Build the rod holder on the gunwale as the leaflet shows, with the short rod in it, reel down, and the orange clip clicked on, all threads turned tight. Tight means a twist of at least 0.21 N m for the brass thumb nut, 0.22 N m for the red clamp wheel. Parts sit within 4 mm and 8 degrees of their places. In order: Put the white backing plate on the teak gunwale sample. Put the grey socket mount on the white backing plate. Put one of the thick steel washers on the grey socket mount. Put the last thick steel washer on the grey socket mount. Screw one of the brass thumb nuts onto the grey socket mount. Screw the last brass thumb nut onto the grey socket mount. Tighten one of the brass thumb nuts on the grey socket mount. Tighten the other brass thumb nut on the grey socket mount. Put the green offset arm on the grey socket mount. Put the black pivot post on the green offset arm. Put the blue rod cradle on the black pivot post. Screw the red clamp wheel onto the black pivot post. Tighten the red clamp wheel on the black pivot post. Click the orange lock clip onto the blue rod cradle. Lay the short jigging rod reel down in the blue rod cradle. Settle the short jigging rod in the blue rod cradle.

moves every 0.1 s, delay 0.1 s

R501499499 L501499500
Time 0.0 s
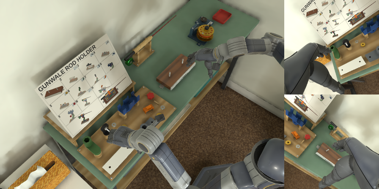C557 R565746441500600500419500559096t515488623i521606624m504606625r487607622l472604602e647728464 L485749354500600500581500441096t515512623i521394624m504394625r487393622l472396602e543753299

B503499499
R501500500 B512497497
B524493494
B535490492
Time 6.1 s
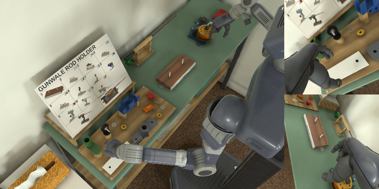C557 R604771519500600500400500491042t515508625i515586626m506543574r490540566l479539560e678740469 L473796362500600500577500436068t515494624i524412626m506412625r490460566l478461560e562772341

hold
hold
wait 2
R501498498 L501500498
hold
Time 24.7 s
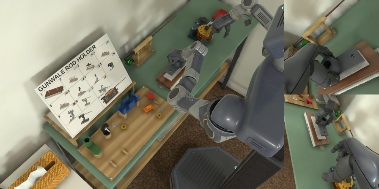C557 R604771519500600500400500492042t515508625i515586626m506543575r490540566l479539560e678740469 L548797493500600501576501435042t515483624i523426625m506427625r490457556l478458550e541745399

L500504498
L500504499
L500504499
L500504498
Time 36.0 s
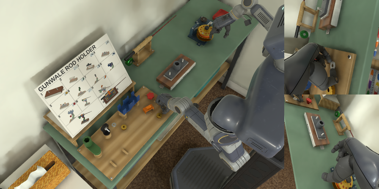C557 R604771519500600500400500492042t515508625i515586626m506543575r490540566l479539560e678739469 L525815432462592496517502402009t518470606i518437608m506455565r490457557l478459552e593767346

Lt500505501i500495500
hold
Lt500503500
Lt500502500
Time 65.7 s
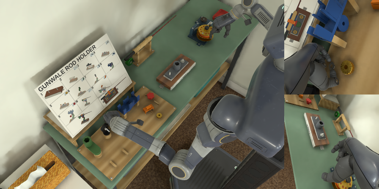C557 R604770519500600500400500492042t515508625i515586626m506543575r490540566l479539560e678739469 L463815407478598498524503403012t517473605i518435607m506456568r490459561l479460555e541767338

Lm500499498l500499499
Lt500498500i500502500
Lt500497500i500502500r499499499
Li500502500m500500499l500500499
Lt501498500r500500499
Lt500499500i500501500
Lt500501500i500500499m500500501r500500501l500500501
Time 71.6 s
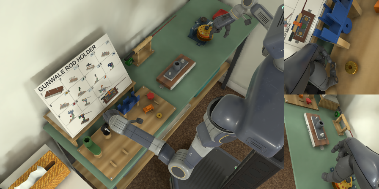C557 R604770519500600500400500492042t515508625i515586626m506543575r490540566l479539560e678739469 L463811406479598497525503403008t517470607i518437608m507457566r490459559l479460553e540767338

L506459505500498499500
L512456511500497499500e490496499
L520459518500497500500
L527466525501496500500
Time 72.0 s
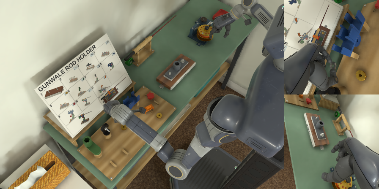C557 R604770519500600500400500492042t515508625i515586626m506543575r490540566l479539560e678739469 L467793410479598497528503404009t517470607i518437608m506456564r490459558l478459552e538766338

L532476531501496499500
L535486534500496499500
L536493535500497499500
L537497535501497499500
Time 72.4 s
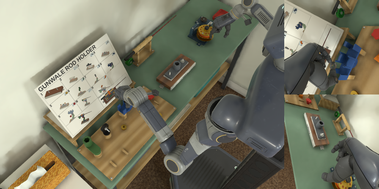C557 R604770519500600500400500492042t515508625i515586626m506543575r490540566l479539560e678739469 L481784424480598496534503406009t517470607i518437608m506456564r490459558l478459552e536766342

L537499535501497500500
L538500535501497500500e493497516
L537500535501497499500
L537500535501496499500
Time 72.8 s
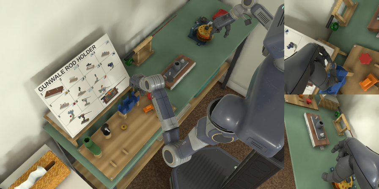C557 R604770519500600500400500492042t515508625i515586626m506543575r490540566l479539560e678739469 L498783441481598496538503408009t517470607i518437608m506456564r490459558l478459552e535765349

L537500535501496499500
L537499535501497500500
L537499535501497500500
L537500535501497499500
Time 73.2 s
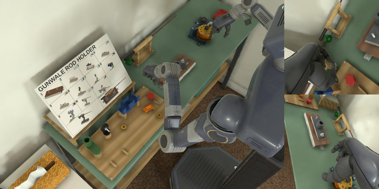C557 R604770519500600500400500492042t515508625i515586626m506543575r490540566l479539560e678739469 L514783457482598496543504410009t517470607i518437608m506456564r490459558l478459552e532762361

L536503535501496499500
L536507535501496499500e503485538
L534513531501496499500e506486533
L529521526
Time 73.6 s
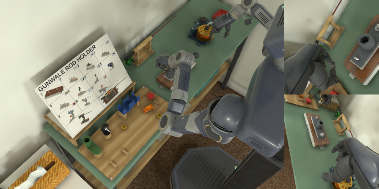C557 R604770519500600500400500492042t515508625i515586626m506543575r490540566l479539560e678739469 L532787475484599495549503413009t517470607i518437608m506456564r490459558l478459552e533755380

L520524518
L510521508
L503515501
L501507498500500500500
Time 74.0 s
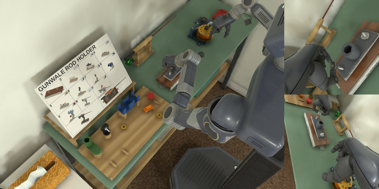C557 R604770519500600500400500492042t515508625i515586626m506543575r490540566l479539560e678739469 L538796481484599495550504413009t517470607i518437608m506456564r490459558l478459552e536754385

hold
L500499499
hold
L499501499499500500500
L498505499497500500500
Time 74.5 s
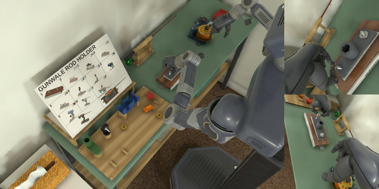C557 R604770519500600500400500492042t515508625i515586626m506543575r490540566l479539560e678739469 L538797481484599494550503413009t517470607i518437608m506456564r490459558l478459552e536754385

L498507499496500500500
L498506499
L499504499
L500504498
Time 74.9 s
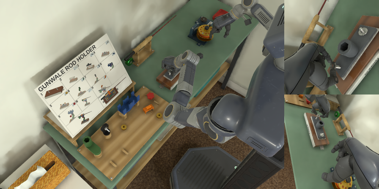C557 R604770519500600500400500492042t515508625i515586626m506543575r490540566l479539560e678739469 L537800481484598490550500413009t517470607i518437608m506456564r490459558l478459552e537754386

L501504498
L500504499
L500505499500500501500
L500506499
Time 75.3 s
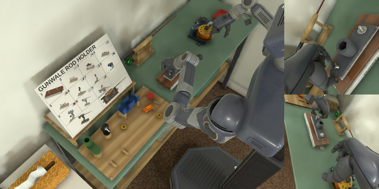C557 R604770519500600500400500492042t515508625i515586626m506543575r490540566l479539560e678739469 L537802481484598490550500413009t517470607i518438608m506456564r490459558l478459552e537754386

L500509498
L500512499
L500509500
hold
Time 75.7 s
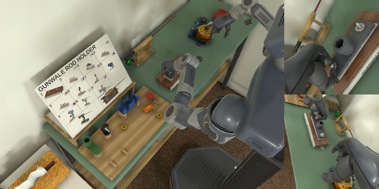C557 R604770519500600500400500492042t515508625i515586626m506543575r490540566l479539560e678739469 L537805481483598490550500413009t517470607i518438608m506456564r490459558l478459552e538754386

hold
hold
hold
hold
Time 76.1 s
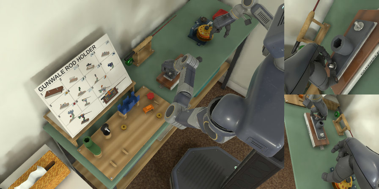C557 R604770519500600500400500492042t515508625i515586626m506543575r490540566l479539560e678739469 L537806481483598490550500413009t517471607i518438608m506456564r490459558l478459552e538754386

Rt500503500i500497500 Lt500497498i500503499r500499499
Rt500511500i500489500 Lt500499499i500501500r500499500
Lt500501500i500499500r500501500
Rt500499500i500500499 Lt500503500i500498500r500501500
Rt500513498i501487498m500500498r500500499l500500499 Lt500504501i500496500
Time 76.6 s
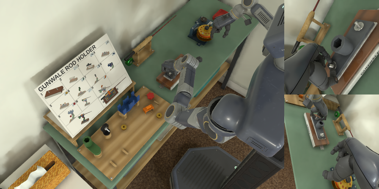C557 R604770519500600500400500492028t515517625i515577626m506543575r490540566l479539560e678739469 L537806481483598490550500413009t517471607i518437608m506456564r490459558l478459552e538754386

Rt500501500i500497500m500500499r500501500l501500500 Lt499509500i499490500m500501504r500500502l500501502
Rt500503500r500500501 Lt498515504i497483504m500500506r500500504l501502503
Rm500500501r500500501 Lt497513505i497485505m500501507r500501503l501503503
Lt498508504m500500506r500500502l501501504
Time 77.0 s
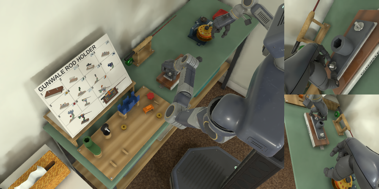C557 R604770519500600500400500492024t515519625i515574625m506543573r490540566l479539560e678739469 L537806481483598490550500413028t515483609i516424610m507456569r490459561l479460555e538754386

Lt498505503r500500502
R499499497 L499499498t500503501r500500502l500499503
R493499490 L499490498t501501500m500500501r500500502l500500502
R487500482 L499481497r500500502
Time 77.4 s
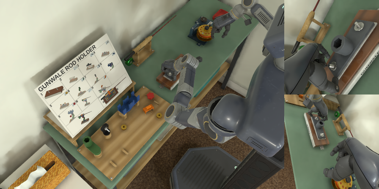C557 R604770519500600500400500492025t515519625i515574626m506543574r490540566l479539560e678739469 L537806481483598490550500413037t513489613i515418613m506456573r490459563l479461558e538754386

R479503473 L493476491500499499500t501499500r500500502l500500501
R472506465e495512493 L485476483r500500502
R469507460e494512493 L475480473501497499500
R468508459e491513494 L468485466502496498500
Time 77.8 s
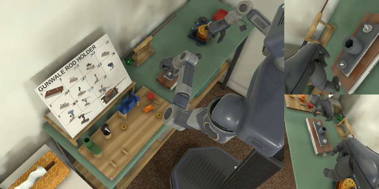C557 R593772506500600500400500492025t515519625i515574626m506543574r490540566l479539560e676744465 L532795476484598490551500414036t515489613i515418613m506457574r490460566l478461560e534757380

R468508459e489514495 L465489462502496498500
R469509460e487513496 L464491462501496499500e496511466
R469509460e485513497 L464493462501496499500e499509468
R468509460e483513499 L465494462501496499500
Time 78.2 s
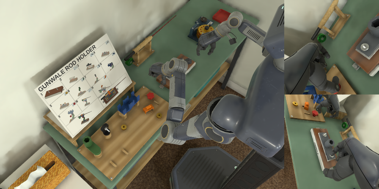C557 R579777489500600500400500492025t515519625i515574626m506543574r490540566l479539560e670750463 L517791459487599492557501418036t515489613i515418613m506457574r490460566l478461560e533762364

R469509460 L465494462501496499500
R469509460 L464493462501496498500
R468509460 L464493462501497498500
R468509460 L464493462501497499500
